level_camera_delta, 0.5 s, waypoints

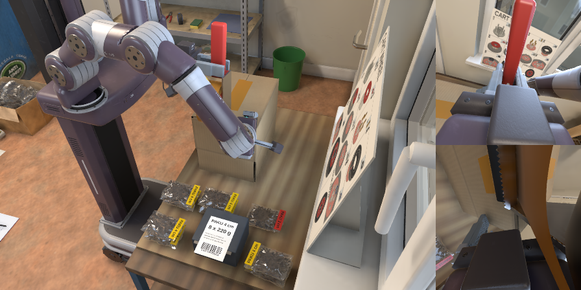R 52 688 762, 20 61 77, 14 -79 59, 94. L -18 472 763, 93 4 -36, -35 -18 -92, 27. Base. Camera 896, -4 69 72, 100 6 0

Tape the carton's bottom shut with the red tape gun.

R498511499495501503500 L536509593454499518491 B500500500
